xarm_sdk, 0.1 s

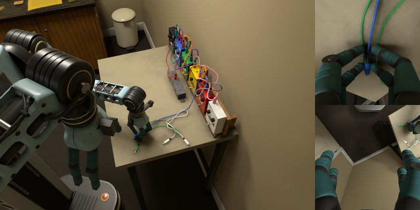R 410 -31 445, 0 0 -100, 0 100 0, 112, tips 19 -66 131, 19 66 131, -19 66 131, -19 -66 131. L 369 285 24, 0 0 -100, 89 -45 0, 10, tips 19 13 131, 19 -13 131, -19 -13 131, -19 13 131. Base. Camera 601 -224 888, -17 60 -78, 97 23 -4
right.set_servo_cartesian([410.5, -31.3, 445.1, -179.9, -0.1, 180.0])
right.set_gripper_position(850)
right.move_thumb(18.6, -65.9, 131.2)
right.move_index(18.6, 65.7, 131.2)
right.move_middle(-18.6, 65.7, 131.2)
right.move_ring(-18.6, -65.7, 131.2)
left.set_servo_cartesian([369.2, 284.9, 23.8, 179.8, 0.0, 63.0])
left.set_gripper_position(77)
left.move_thumb(18.7, 13.3, 131.0)
left.move_index(18.6, -12.9, 130.9)
left.move_middle(-18.6, -13.3, 131.1)
left.move_ring(-18.6, 13.4, 131.2)
base.move(0.0, 0.0, 0.0)

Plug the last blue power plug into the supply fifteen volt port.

right.set_servo_cartesian([410.6, -31.3, 445.0, -179.9, -0.1, 180.0])
left.set_servo_cartesian([369.3, 285.1, 23.2, 179.8, -0.1, 62.9])
left.set_gripper_position(89)
left.move_thumb(18.7, 14.1, 131.2)
left.move_index(18.6, -14.4, 131.1)
left.move_middle(-18.6, -13.8, 131.1)
left.move_ring(-18.6, 14.1, 131.1)
base.move(0.0, 0.1, 0.0)
